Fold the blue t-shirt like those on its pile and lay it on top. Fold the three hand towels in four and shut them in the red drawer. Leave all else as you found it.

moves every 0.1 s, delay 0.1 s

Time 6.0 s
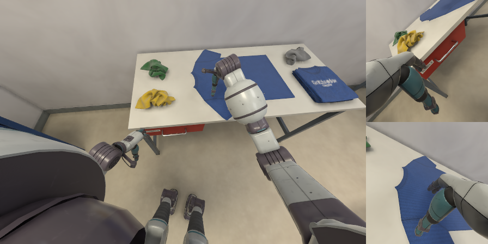C562 R551644395500600500525500597119t521486652i530630654m506630655e595631273 L442672304500600499475499403119t521513652i530370654m506370654e376616180 E514561

hold
E490495
E465484
E431469
E400454
E382446
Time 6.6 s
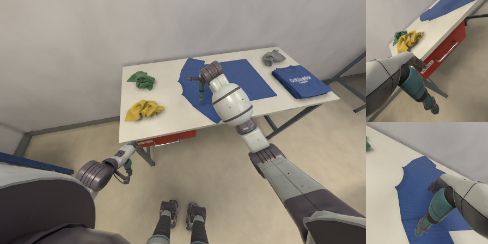C557 R523646401500600500507500600119t521486652i530630654m506630655e586632288 L431673292500600499493499400119t521513652i530370654m506370654e387618158 E504557

E382445
E399453
E432468
hold
hold
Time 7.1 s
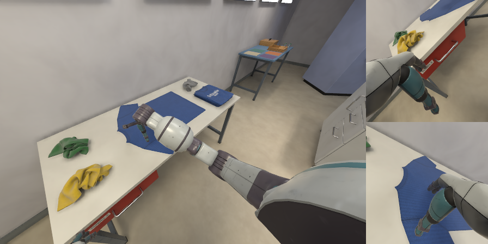C543 R435650386500600501456500590119t521486652i530630654m506630655e547636321 L411678245501600500544499410119t521513652i530370654m506370654e441622108 E474543

hold
hold
hold
hold
R508494498 L499498500
R515489497
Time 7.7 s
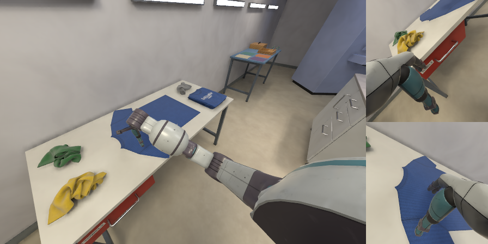C542 R431650383500600500453500588119t521486652i530630654m506630655e544637322 L411678242501600500547499412119t521513652i530370654m506370654e445622107 E472542

R512492498
hold
R500500500
hold
hold
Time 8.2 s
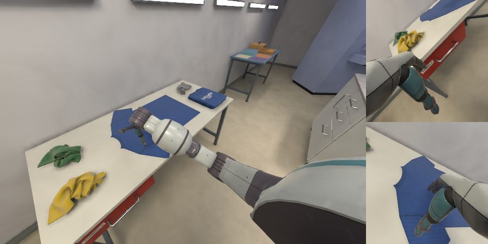C542 R435647383500600501453499588119t521486652i530630654m506630655e548637323 L411677242501600500547499412119t521513652i530370654m506370654e445622106 E472542

hold
B501499500
B502495502
B505490504
B508484506
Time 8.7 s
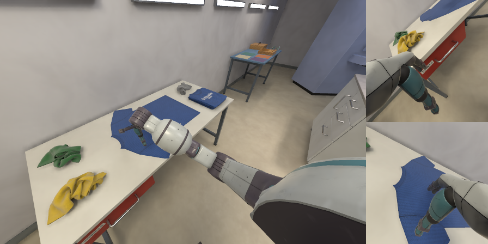C542 R435647383500600501453499588119t521486652i530630654m506630655e548637323 L411677243501600500547499412119t521513652i530370654m506370654e445622107 E472542

L502499502 B511479507
B513475508
B515471510
B517468511
B518466512
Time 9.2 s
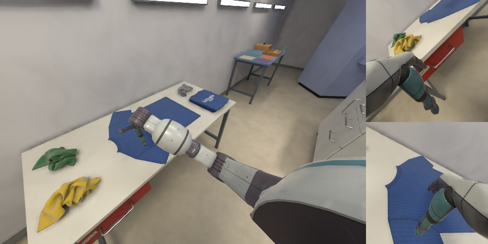C542 R435647383500600501453499588119t521486652i530630654m506630655e547637321 L411677243501600500547499412119t521513652i530370654m506370654e443622105 E472542

B518465512
B519464513
B519464513
B518465512
B517467511
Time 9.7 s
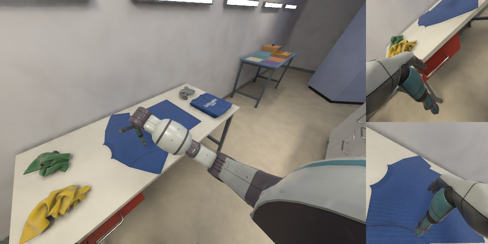C542 R435647383500600501453500588119t521486652i530630654m506630655e547637321 L411677242500600500547499412119t521513652i530370654m506370654e443622105 E472542

B516469511
B515472510
B513476509
B510481507
B507486505
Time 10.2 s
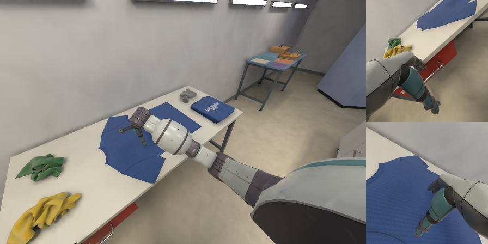C542 R434647382500600500453500588119t521486652i530630654m506630655e547637321 L411677242500600499547499412119t521513652i530370654m506370654e443622105 E472542

B505491503
hold
B500499500
B500499500
B501498501
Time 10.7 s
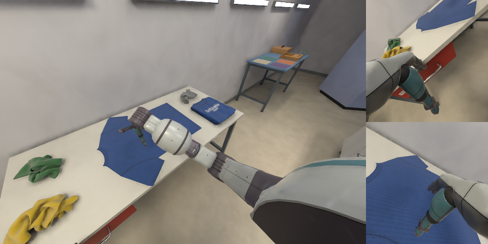C542 R435647383500600500453500588119t521486652i530630654m506630655e548637323 L411677242501600499547499412119t521513652i530370654m506370654e445622107 E472542

B502496501
L500500501 B502495501
B503495502
B503495502
B503494502
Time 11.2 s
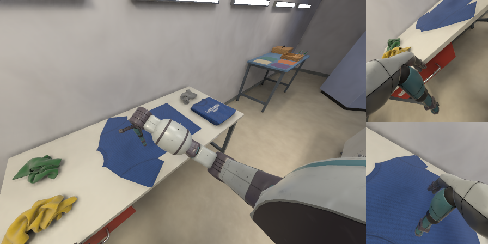C542 R434647383500600500453500588119t521486652i530630654m506630655e547637322 L410677242500600500547499412119t521513652i530370654m506370654e444622106 E472542

B504493503
B504492503
B504491503
B504491503
R500500500 B505491503
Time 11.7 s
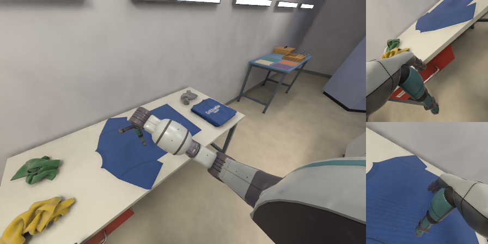C542 R435647383500600500453500588119t521486652i530630654m506630655e547637322 L411677242501600500547499412119t521513652i530370654m506370654e444622106 E472542

B505491503
B505491503
B505491503
B505490503
B505490504
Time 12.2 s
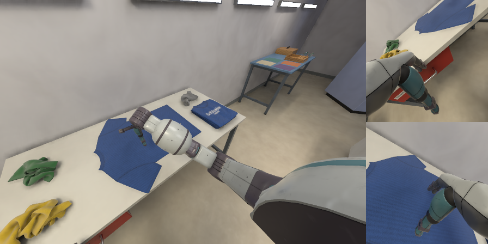C542 R435647383500600500453500588119t521486652i530630654m506630655e547637322 L411677242501600500547499412119t521513652i530370654m506370654e444622106 E472542

B505491504
B504491503
B504491503
B504492503
B504493503
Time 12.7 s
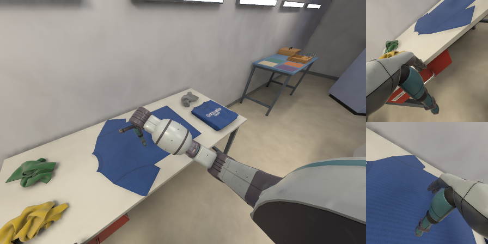C542 R435647383500600500453500588119t521486652i530630654m506630655e548637322 L411677242501600500547499412119t521513652i530370654m506370654e444622106 E472542

B504493502
B503493502
B503494502
B503495502
B502496501
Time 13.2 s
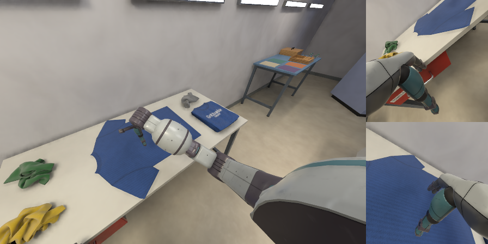C542 R434647383500600500453500588119t521486652i530630654m506630655e547637322 L410677242500600500547499412119t521513652i530370654m506370654e444622106 E472542

B501497501
B501498501
hold
B501499500
hold
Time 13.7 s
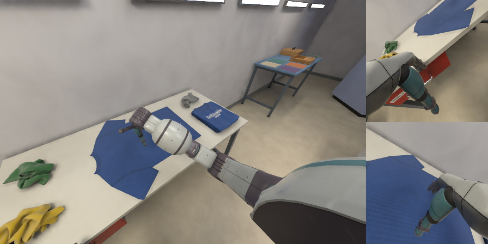C542 R434647383500600500453500588119t521486652i530630654m506630655e548637323 L411677242500600500547499412119t521513652i530370654m506370654e445622107 E472542

B501499501
B501498501
B501497501
B502496501
B502495501
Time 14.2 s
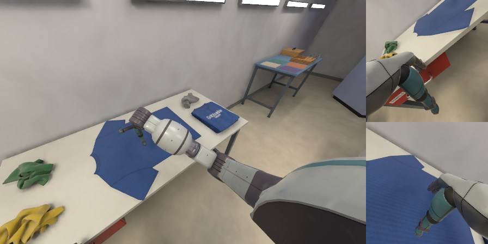C542 R435647383500600501453500588119t521486652i530630654m506630655e548637323 L411677242501600500547499412119t521513652i530370654m506370654e445622107 E472542

B502495502
B502496502
B502496501
B502496501
B502497501
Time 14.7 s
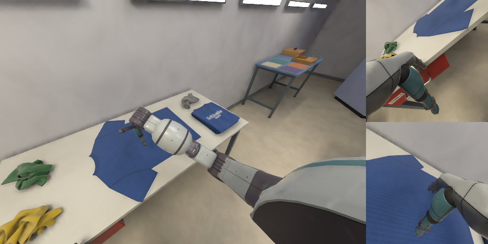C542 R435647383500600501453500588119t521486652i530630654m506630655e548637323 L411677242501600500547499412119t521513652i530370654m506370654e445622106 E472542

B502498501
B501498501
hold
hold
hold
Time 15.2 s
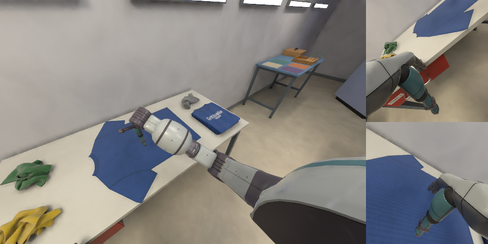C542 R435647383500600500453500588119t521486652i530630654m506630655e548637323 L411677242500600500547499412119t521513652i530370654m506370655e445622107 E472542

hold
hold
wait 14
E502501
E518504
E547510
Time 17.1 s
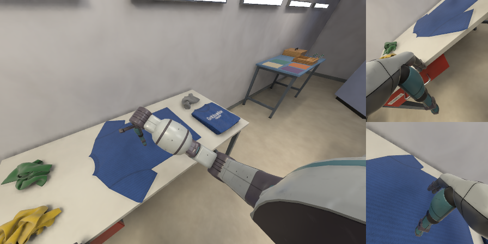C542 R435647383500600500454500589119t521486652i530630654m506630655e548637322 L411677243500600500547499411119t521513652i530370654m506370655e444622107 E472542

E577517
E594520
E589519
E564514
hold
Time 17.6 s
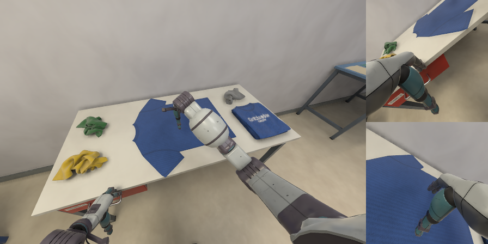C547 R500646397500600500492500600119t521486652i530630654m506630655e580635298 L422676278500600499508499400119t521513652i530370654m506370655e400621140 E495547

hold
hold
hold
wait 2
R508497496 L491498498
R517493490 L481495495
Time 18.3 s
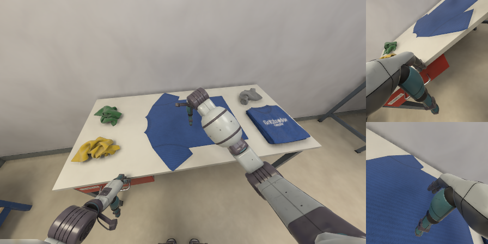C548 R513645397500600500500500600119t521486652i530630654m506630655e585635291 L426675284500600499500499400119t521513652i530370654m506370655e393620148 E500548

R527488484 L471491492
R534486480 L465487491
R536486477 L462485492501500500500
R536487475 L462486493
R536488474 L463486494500500501500
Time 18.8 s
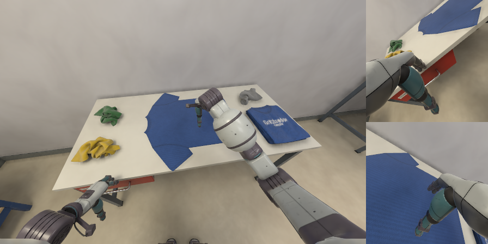C548 R528639388500600501500499600119t521486652i530630654m506630655e597635284 L411670281501600500500500400119t521514652i530370654m506370654e382606144 E500548

R537489474 L468485496
R538494475e534494476 L479482501
R539498476 L489478509
R541499476 L494474524
R540500477 L494472537
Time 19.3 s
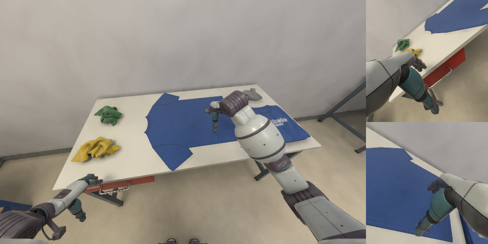C548 R548635375500600501500499600119t521486652i530630654m506630655e615633270 L397660281501600500500500400119t521514652i530370654m506370654e372592143 E500548

R533500481 L494474541
R526501483 L495478540
R522500484499500500500 L499481538e470502547
R521500485 L504483537
R520500485 L509484538
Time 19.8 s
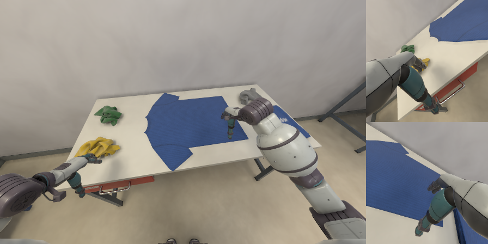C548 R565635364500600501500499600119t521486652i530630654m506630655e629629255 L394647301500600500500500400119t521514652i530370654m506370654e356596166 E500548

R518500486 L512485539
R517500487 L516485539
R515500488 L520487538
R512500490 L520490533e481486553
R508500493 L518492527501501499500e483479546
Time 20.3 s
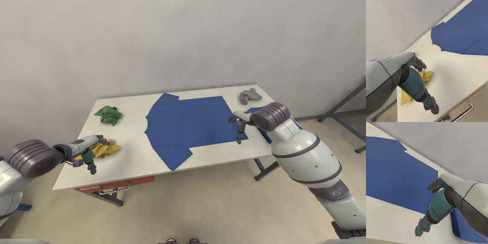C548 R574635356500600500500500600119t521486652i530630654m506630655e637626244 L402639322500600500500500400119t521514652i530370654m506370654e343595197 E500548

R506500494 L517494524
R505501495 L517496523
R504499497 L518495523
R503500496 L518497523500500500500e513528530
R503500496 L518498523e522543527
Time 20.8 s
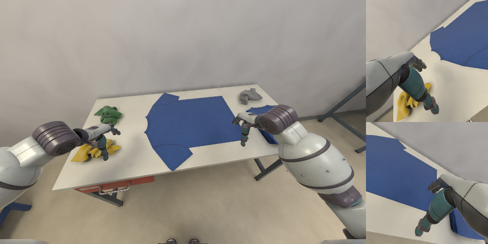C548 R577635353500600500500500600119t521486652i530630654m506630655e640624240 L411635335500600500500500400119t521514652i530370654m506370654e338590219 E500548

R503500497 L519498522e522539527
L518500519
L511499512
hold
R500500499 L500500500
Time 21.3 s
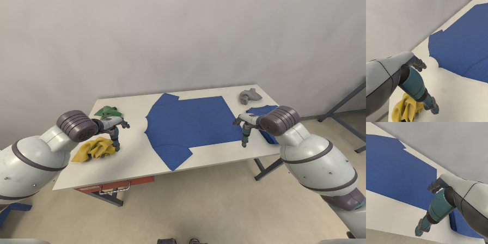C548 R578635352500600500500500600119t521486652i530630654m506630655e641623238 L420635346500600500500500400119t521514652i530370654m506370654e347606233 E500548

hold
hold
hold
B501499500
B502496501
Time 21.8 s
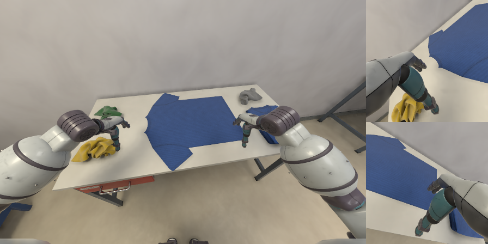C548 R578635352500600500500500600119t521486652i530630654m506630655e641623238 L420635346500600500500500400119t521514652i530370654m506370654e347607233 E500548

B505492503
B507487505
B510482506
B512478507
B515475508
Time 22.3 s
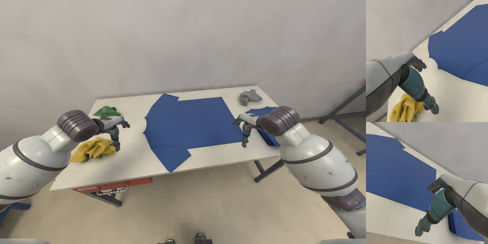C548 R579635352500600500500500600119t521486652i530630654m506630655e641623238 L420635346500600500500500400119t521514652i530370654m506370654e348607234 E500548

B516472509
B518469510
B519467511
B520465511
B521464512
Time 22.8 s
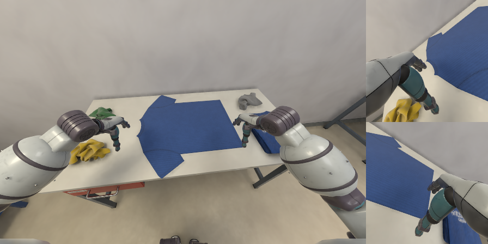C548 R579635352500600500500500600119t521486652i530630654m506630655e641623238 L420635346500600500500500400119t521514652i530370654m506370654e348607233 E500548

B522463512
B522462512
B522462512
B521464512
B521465512
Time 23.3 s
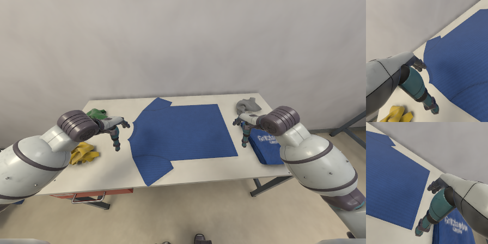C548 R579635352500600500500500600119t521486652i530630654m506630655e641623238 L420635346500600500500500400119t521514652i530370654m506370654e347607233 E500548

B520467511
L499500500 B518469510
B516472509
B514475509
B512478507
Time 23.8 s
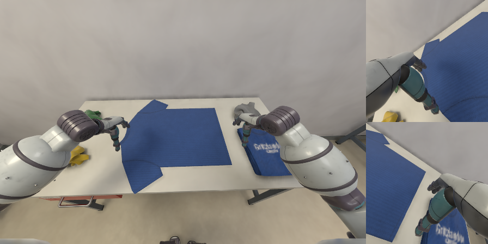C548 R578635352500600500500500600119t521486652i530630654m506630655e640623238 L420635346500600500500500400119t521514652i530370654m506370654e347607233 E500548

B510482506
B508487504
B505491503
B503495502
hold
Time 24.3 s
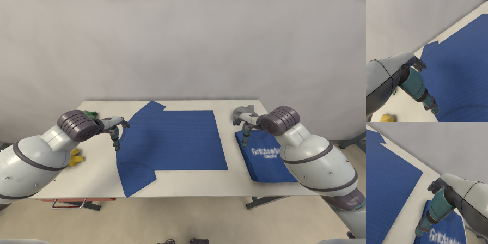C548 R578635352500600500500500600119t521486652i530630654m506630655e640623238 L420635346500600500500500400119t521514652i530370654m506370654e347607233 E500548

hold
hold
hold
hold
R499500507t500502501i500498501m500498500 L502500511t500498501i500502501m500502500
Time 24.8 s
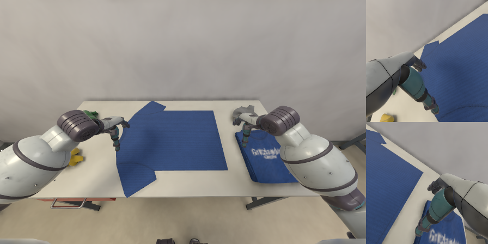C548 R579635352500600500500500600119t521486652i530630654m506630655e641623238 L420635346500600500500500400119t521514652i530370654m506370654e348607233 E500548

R497500515t500505501i500495501m500494500 L504500523t500495501i500505501m500506500
R494502526t500508501i500492501m500491500 L506502538t500492501i500508501m500509500
R493504533t500510501i500491500m500490500 L507504548t500490501i500509500m500510500
R492504535t500510500i500490500m500490500 L508505551t500490500i500510500m500510500
R491504534t500510500i500490500m500489500 L508504551t500490500i500510500m500511500
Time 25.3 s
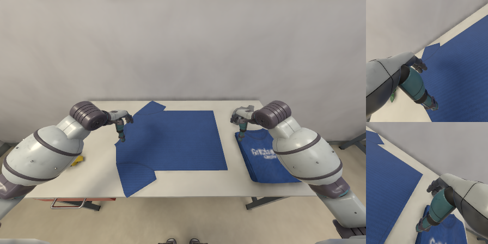C548 R577636362500600500500500600105t522495653i530620655m506621654e636625248 L422636361500600499500499400105t522505653i530380655m506379654e355613247 E500548

R491505533t500510500i500490500m500489500 L508504550501499500500t500490500i500510500m500511500
R490506534t500511500i500490500m500489500 L507506549t500489500i500510500m500511500
R490508535t500512500i500489500m500489500 L507508549t500489500i500511500m500511500
R490509535t500510500i500489500m500489500 L506508550t500490500i500511500m500511500
R489509535501499500500t500510500i500489500m500489500 L506509550t500490500i500511500m500511500
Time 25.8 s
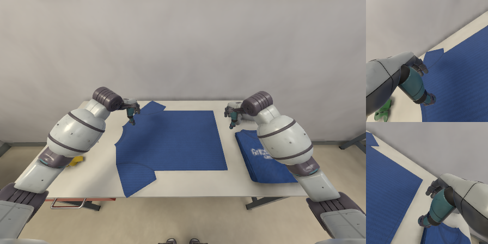C548 R571639380500600499500501600072t522512653i530604655m506604654e627628264 L426639388500600499500499400072t522488653i530396655m506396654e369619269 E500548

R489508535t500509500i500489500m500489500 L506509549t500491500i500511500m500511500
R489510534t500509500i500495500m500495500 L506510548t500491500i500505500m500505500
R488511534t500502500i500496500m500496500 L505511548502499500500t500498500i500504500m500504500
R488514535t500503500 L505514548t500497500
R487516535i500497500 L505516547t500499500i500503500
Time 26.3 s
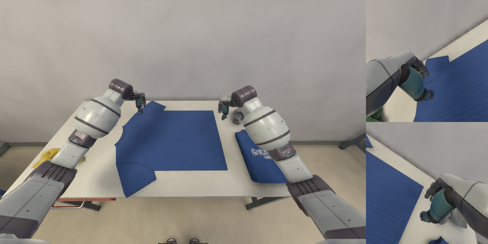C548 R565644399500600499499501600046t522525653i530591655m506591655e616628278 L430644414500600499501499400046t522476653i530409655m506409654e384619288 E500548

R486519535t500509499i500494499m500497499 L505519547t500491499i500506499m500503500
R486520535t500501500i500500499m500499500 L504521547t500498500i501500500m499500500
R485522535i500502500m500501500 L504522546i500498500m500499500
R485522534 L504523544
R487519528m500501500 L503519536
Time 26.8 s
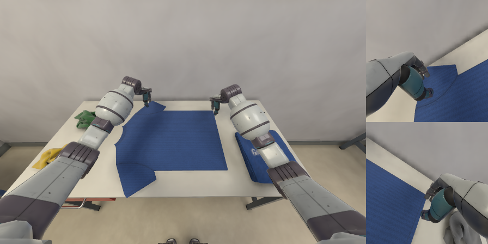C548 R558654419500600499499501600040t522528653i530588654m506589654e603627291 L433654440500600499501499400040t522472653i530412655m505411654e401614305 E500548

R491514520 L501514525
R496507510 L500508512
hold
L499501499
hold
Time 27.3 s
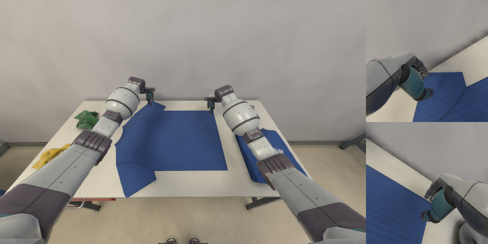C548 R554660428500600499499501600042t521527653i530589655m506590654e595626296 L434660451500600499501499400042t522473653i530411655m506410655e410609313 E500548

L499501501
R502504502 L499503504
R503506503 L499505507
R505508504 L500508510
R506511504 L500511511
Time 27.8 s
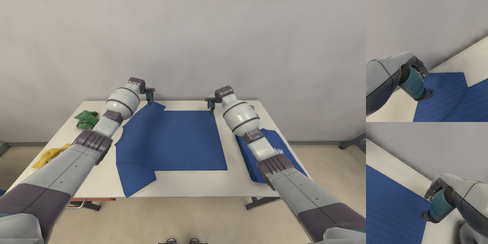C548 R555661428500600500499500600042t521527653i530589655m506590654e595626296 L434661453500600500501500400042t522473653i530411655m506410655e411608314 E500548

R505514504 L500513510
R503515502 L499514507
R502512501 L499513504
R501509500 L499509503
L499504502
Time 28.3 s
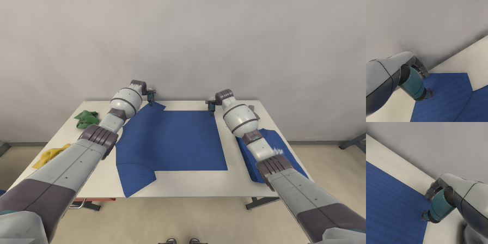C548 R557668430500600500499500600042t521527653i530589655m506590654e594627296 L433668457500600500501500400042t522473653i530411655m506410655e417606318 E500548

hold
hold
hold
R500502500 L500502500
R500504500 L500504500
hold
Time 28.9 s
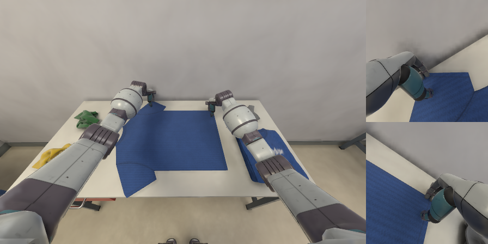C548 R557669430500600500499500600042t521527653i530589655m506590654e594627296 L433669458500600500501500400042t522473653i530411655m506410655e418605319 E500548

hold
hold
R500503500 L500502500
R500504500 L500503500
R500504500
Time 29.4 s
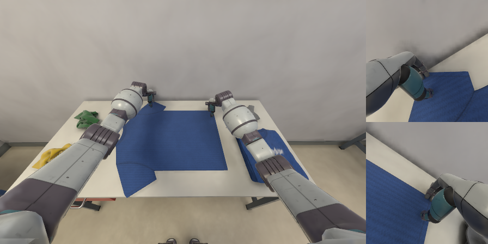C548 R557670430500600500499500600042t521527653i530589655m506590654e594627296 L433671458500600500501500400042t522473653i530411655m506410655e418606319 E500548

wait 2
Rm500500501 Lt500501500
hold
R500504500501500500500 L500502500501500500500
R500504500503500500500 L500503500503500500500
L500503500t500501500
Rm499500500
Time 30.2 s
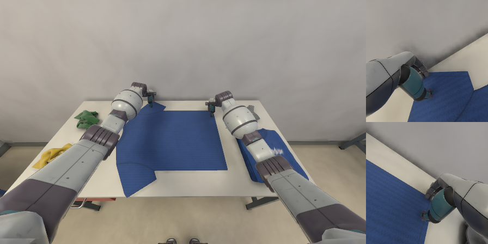C548 R557670430500600502499498600042t521526653i530589655m506589655e594628295 L433671458500600502501502400042t521473653i530411655m506410655e418607318 E500548

hold
Lt500502500
Rt500502500i500498500m500497500 Lt500499500i500502500m500502500
Rt500505500i500495500m501494500 Lt500496500i500505500m500505500
Li500505500
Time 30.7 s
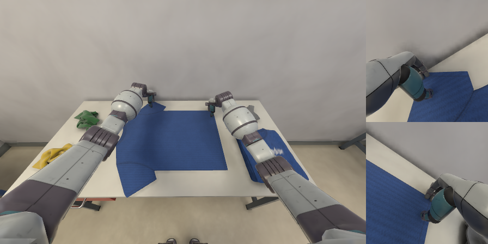C548 R557670430500600502499498600042t521526653i530589655m505589655e594628295 L433671458500600502501502400042t521473653i530411655m506411654e417607318 E500548

Rt500505500i500495500m500494500 Lt500496500i500505500m500505500
Rt500505500i500495500m500494500 Lt501496500i500505500m500505500
Ri500495500m500494500 Li500505500m500505500
Rt501505500i500495500m500494500 Lt500496500i500505500m500505500
Rt501506500i500495500m500494500 Lt500496500i500505500m500505500
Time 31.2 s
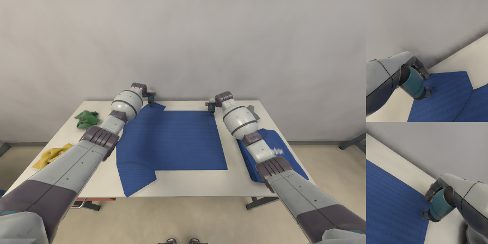C548 R557670430500600502499498600028t521531653i530581655m506579655e594628295 L433671458500600503501503400030t521469653i530419655m506419655e417607318 E500548

Ri500495500m500494500 Lt500495500i500506500m500505500
Rt500506500i500495500m500494500 Lt500495500i500506500m500505500
Rt500506500i500494500m500494500 Lt500495500i500506500m500505500
Rt500507500i500494500m500494500 Lt500495500i500506500m500505500
Rt500507499i500494499m500493499 Lt500494500i500506500m500505500
